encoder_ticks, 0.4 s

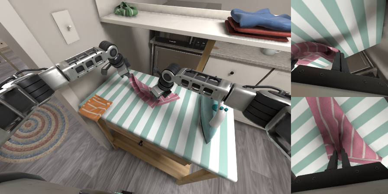R joints 67 14 -83 75 65 -69 12, 521 10 897, 19 23 -96, 75 -66 0, 12. L joints 64 33 -63 72 64 -68 -30, 620 188 955, 39 -22 -90, 84 49 25, 2. Torso joints 483. Base. Head 9 49. Camera 117 12 1354, 65 10 -75, 15 -99 0
2812,2208,1109,2897,2789,1264,2181,12,2772,2427,1335,2863,2775,1279,1706,2,483,0,0,2048,2146,2601

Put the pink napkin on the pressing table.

2800,2205,1107,2872,2786,1281,2161,39,2772,2427,1335,2863,2775,1279,1707,0,483,0,0,2048,2146,2601
